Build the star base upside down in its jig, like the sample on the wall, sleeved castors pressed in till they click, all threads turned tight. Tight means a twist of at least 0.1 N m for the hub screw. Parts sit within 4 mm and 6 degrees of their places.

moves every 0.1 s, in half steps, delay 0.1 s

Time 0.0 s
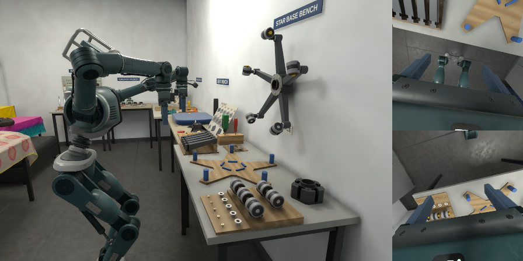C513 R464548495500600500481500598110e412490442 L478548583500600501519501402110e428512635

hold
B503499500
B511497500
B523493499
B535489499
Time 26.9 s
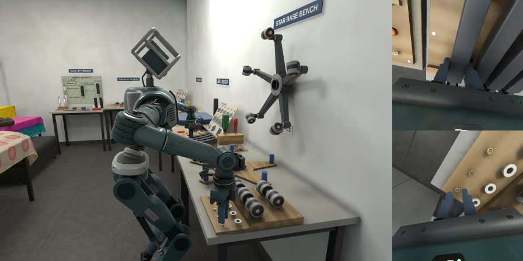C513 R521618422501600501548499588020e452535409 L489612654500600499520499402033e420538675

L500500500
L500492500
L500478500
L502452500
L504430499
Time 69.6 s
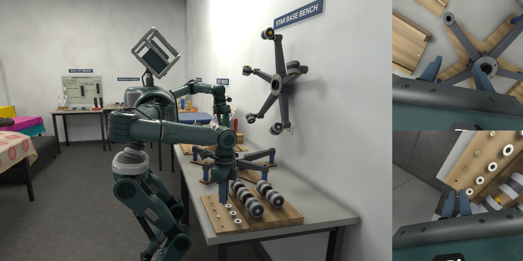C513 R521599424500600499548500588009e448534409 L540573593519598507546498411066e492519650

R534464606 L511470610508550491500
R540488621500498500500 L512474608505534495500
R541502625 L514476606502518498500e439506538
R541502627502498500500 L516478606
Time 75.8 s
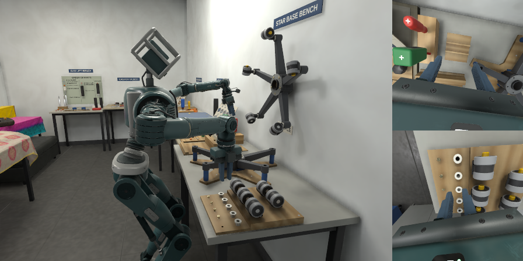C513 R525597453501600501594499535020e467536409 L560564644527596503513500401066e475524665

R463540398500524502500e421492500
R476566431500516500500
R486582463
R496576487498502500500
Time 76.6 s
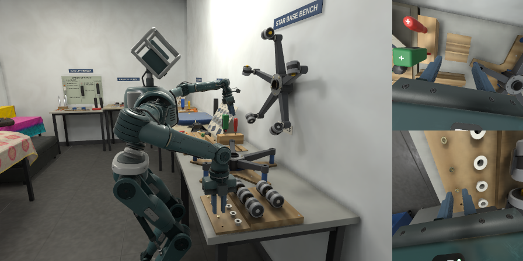C513 R518618434500600500598500520020e454533409 L561564644527596503513500401066e476523665

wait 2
R500510502
R500520502
R500524500
R500522500500500500479
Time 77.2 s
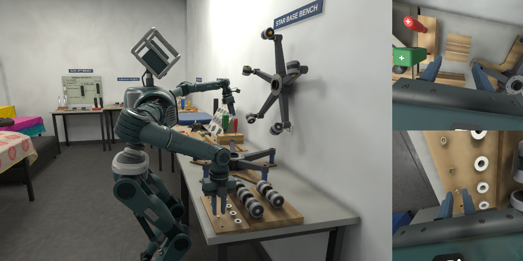C513 R518620434500600500598500520020e455533409 L561564644527596503513500401066e476523665

hold
R500504500
hold
R500498500
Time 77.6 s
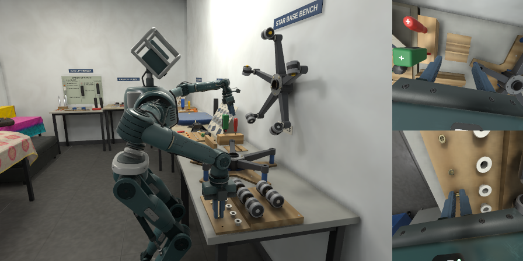C513 R518623434500600500598500520010e456534409 L561564644527596503513500401066e476523665

R500486500
R500470500
R500448500e474502499
R500430500
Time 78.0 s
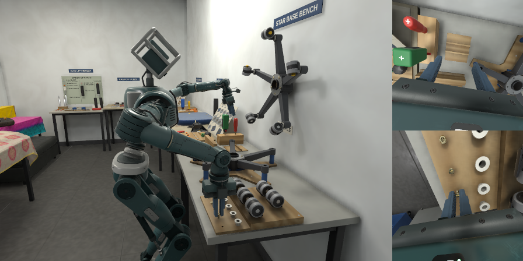C513 R518620434500600500598500520010e455533409 L561564644527596503513500401066e476523665

R499414504
R502406511500502502500
R512412537500504502500
R520430569502506502500
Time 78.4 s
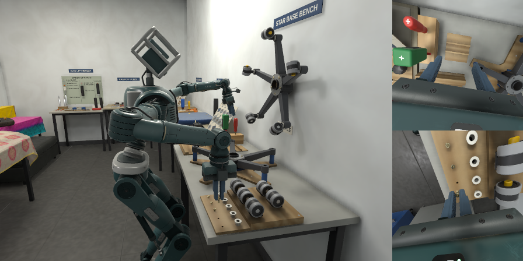C513 R518602435500600500598500519010e449533409 L561564644527596503513500401066e476523665

R527458598502508500500
R533484615500510500500
R533498622500510500500
R535502622500510500500
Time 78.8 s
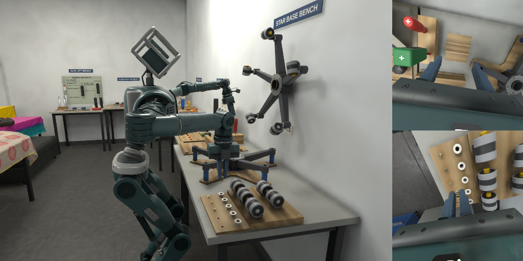C513 R524592453500600500599500514010e463535409 L561564644527596503513500401066e476523665

R535502622502510498500
R535500622502510498500
R535500624502510500500e625510561
R533500624500510500500e621510576
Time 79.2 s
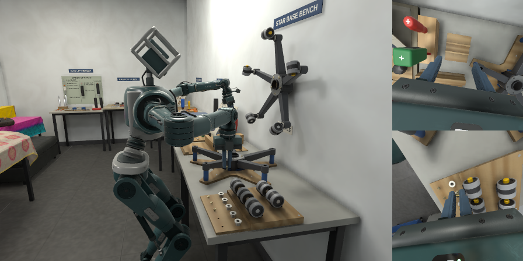C513 R532593482500600500600500506010e497539420 L561564644527596503513500401066e476523665

R535498622500510500500e611508585
R533500622502510500500e598508590
R533500624502510498500e588506599
R533500624500510498500e579506607
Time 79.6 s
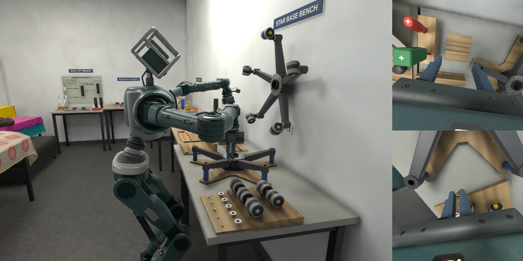C513 R538593505499600500600501499010e514540434 L561565644527596503513500401066e476523665

R533500622500510500500e568502611
R534502620502510500500
R529518603502508498500
R524534581500506498500
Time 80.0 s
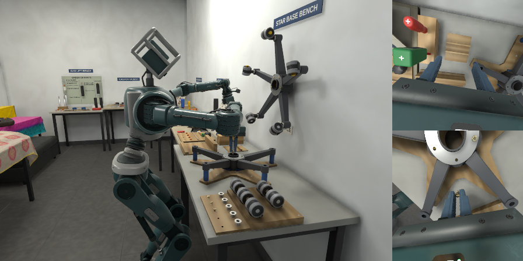C513 R545593530499600500600501492010e529541458 L561565644527596503513500401066e476523665

R514544549500504498500
R505542517
R502528500
R502510498
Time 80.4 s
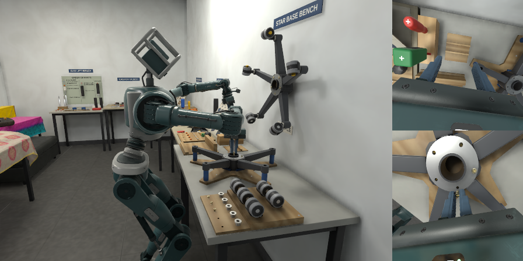C513 R548601542500600500599500488010e532545469 L561564644527596503513500401066e476523665

hold
hold
R500506500
R500512502
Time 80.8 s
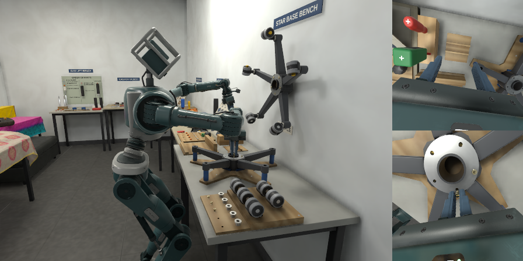C513 R549602542500600500599500489010e532545469 L561564644527596503513500401066e476523665

R500512502
R500508502
R500506500
R500508500
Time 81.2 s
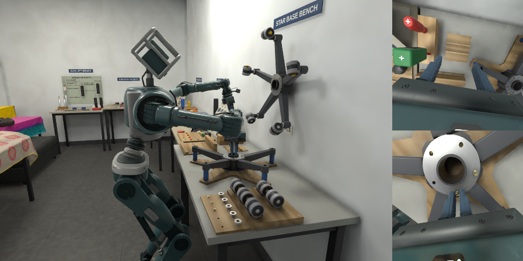C513 R549604542500600500599500489010e532547469 L561564644527596503513500401066e476523665

R500512500
R500512500
hold
hold
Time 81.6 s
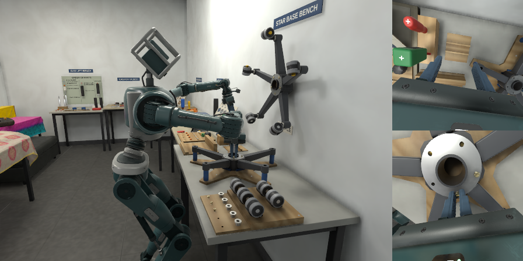C513 R549606542500600500599500489010e532548469 L561564644527596503513500401066e476523665

hold
R500504500
R500506500500500500510
R500506500500500500507
hold
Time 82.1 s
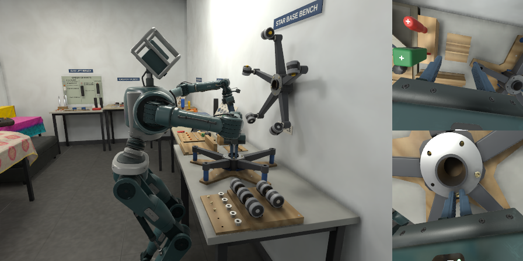C513 R549607542500600500599500489013e532548469 L561564644527596503513500401066e476523665

hold
R500496500
R500478500
R497460493500498500503
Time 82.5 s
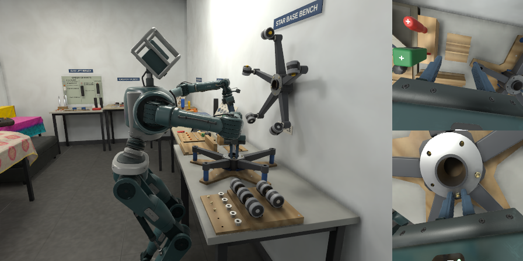C513 R549606542500600500599500489017e532547469 L561564644527596503513500401066e476523665

R488450465500488500500
R477452433500476500500
R470470403500464500500
R463490388500456500500
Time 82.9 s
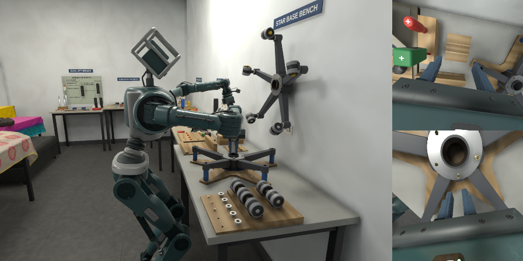C513 R545597533501600500600499501020e530544462 L561564644527596503513500401066e476523665

R460502381500454502500
R458502379500454502500
R459502377498454500500
R459502377498454500500
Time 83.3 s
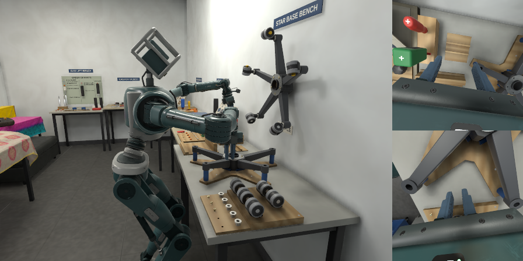C513 R537597508500600501594499534020e517542438 L561564644527596503513500401066e476523665

R460504379498454502500
R461504377498454502500
R459502377498454500500
R458500379500454500500
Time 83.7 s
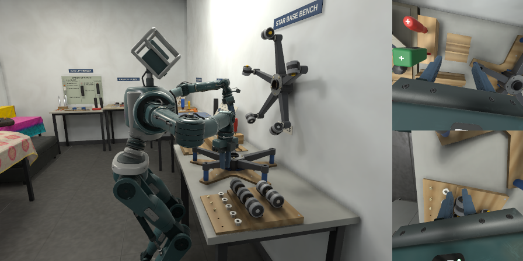C513 R528597482501600500578499563020e494540418 L561564644527596503513500401066e476523665

R458502379500454502500
R460506379498454502500
R463522390498458500500e388482488
R470544407498464500500e412488495
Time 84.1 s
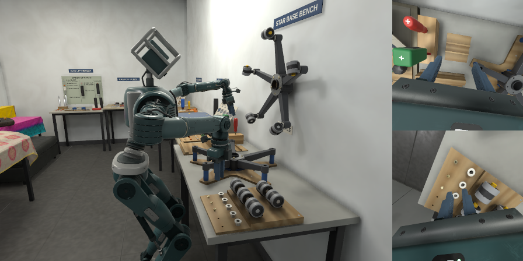C513 R520598457500600501553499585020e465535409 L561564644527596503513500401066e476523665

R480568438498476500500e459494501
R491582468498488500500e496498499
R496574489
R498552498
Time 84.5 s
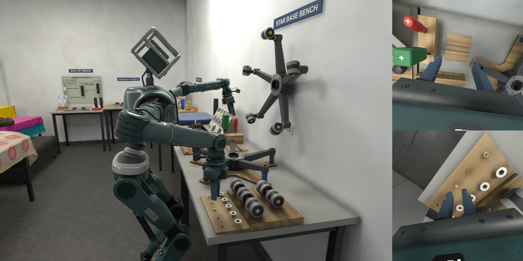C513 R516613446500600500540500592020e454534409 L561565644527596503513500401066e476523665

R500526500500500500500
R502508500
R500500500
hold
R500502500
R498510500500500502500
